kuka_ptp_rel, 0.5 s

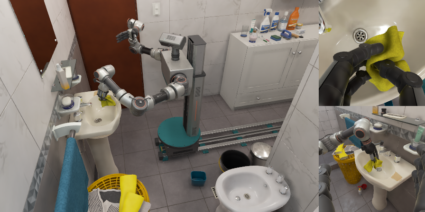R joints 81 49 -17 121 -83 72 -73, 409 -148 1178, 54 83 -17, 84 -54 6, 126, tips 0 -75 145, 23 74 147, 0 74 147, -23 74 147. L joints 89 33 -62 85 -106 103 -79, 639 176 888, 33 -6 -94, -56 -82 -14, 2, tips 0 10 145, 23 8 143, 0 -9 148, -23 3 143. Torso joints 442. Base. Camera 443 1534 1815, -13 -78 -62, -98 18 -3

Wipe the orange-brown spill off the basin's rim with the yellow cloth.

L: PTP_REL {A1 5.81, A2 -13.97, A3 -2.58, A4 -15.75, A5 -0.44, A6 -2.45, A7 -20.95}
L: GRIP(0.0)
